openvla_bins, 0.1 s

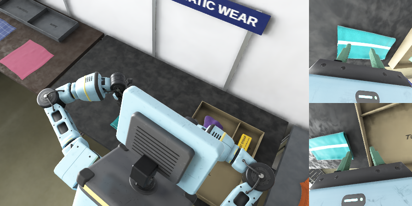R 94 186 1156, -19 40 89, 80 59 -9, 55. L -125 36 1247, 20 61 77, 80 35 -49, 56. Base. Camera 1184, 0 -52 -85

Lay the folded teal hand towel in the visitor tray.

115 126 131 129 127 130 128 112 127 130 127 129 127 127 128 128 128
